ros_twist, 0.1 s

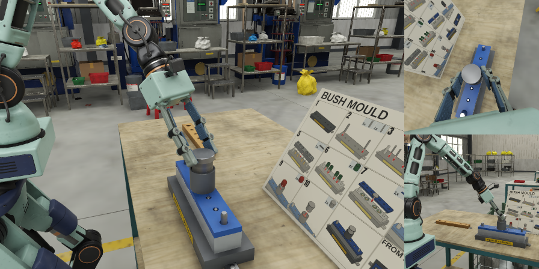R 457 -326 167, 30 -50 -81, -87 -50 -1, 53. Base. Camera 289 -852 431, 29 88 -38, 95 -32 -1

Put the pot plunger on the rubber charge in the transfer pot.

twist: {linear: {x: 0.000, y: 0.000, z: 0.000}, angular: {x: 0.00, y: 0.00, z: 0.00}}
gripper: {position: 0.068}
cmd_vel: {linear: {x: 0.000, y: 0.000}, angular: {z: 0.00}}
